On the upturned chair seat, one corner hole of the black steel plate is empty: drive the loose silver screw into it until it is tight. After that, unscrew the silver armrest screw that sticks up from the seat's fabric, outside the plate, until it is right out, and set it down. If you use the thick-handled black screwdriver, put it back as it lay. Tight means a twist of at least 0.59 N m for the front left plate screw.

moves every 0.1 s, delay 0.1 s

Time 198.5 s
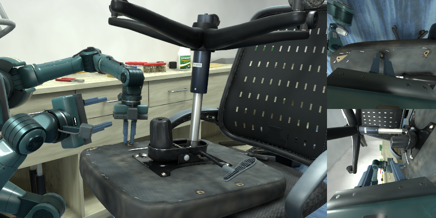C513 R467544436556500583519597487050e388600374 L472588503492600494594509534011e431523565

L500500500504446503500
L500499500504446503500
L500500500504447503500e499492498
L500500500505446503500
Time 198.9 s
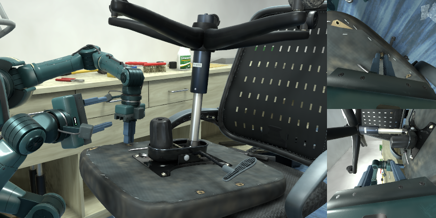C513 R467544436556500583519597487050e388600374 L472588503492600494543509590011e431520564

L500499500505446503500
L500500500504446503500e499492497
L500500500504446503500
L500499500504446503500
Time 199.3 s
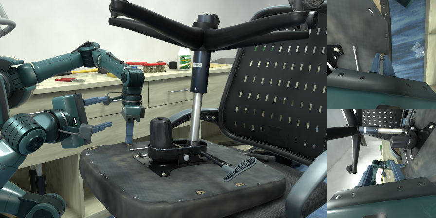C513 R467544436556500583519597487050e388600374 L472588503492600495467502595011e431517563

L500499500504447502500e499491496
L500498500505446502500
L500498500504446503500e498487494
L500498500504446503500
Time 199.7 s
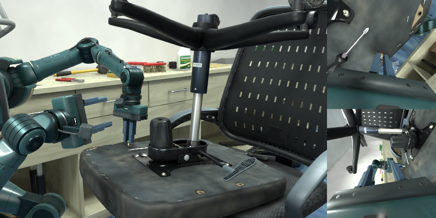C513 R467544436556500583519597487050e388600374 L472587503492600495407494535011e430512561

L500498500504447503500
L500499500504450503500e498489494
L501499501503468502500
L500499500501488500500
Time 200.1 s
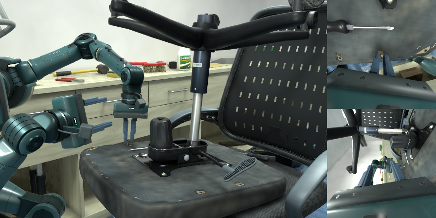C513 R467544436556500583519597487050e388600374 L472587503492599494405490470011e429508559

L500500500
L500500500500500500500
hold
hold
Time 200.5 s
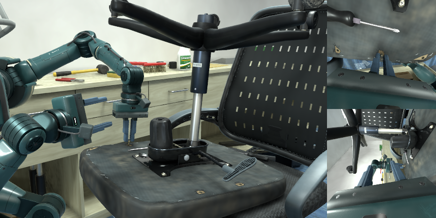C513 R467544436556500583519597487050e388600374 L472587503492600495409490460011e429507559

L500496500
L500492501
L501486501
L501484499498500500500
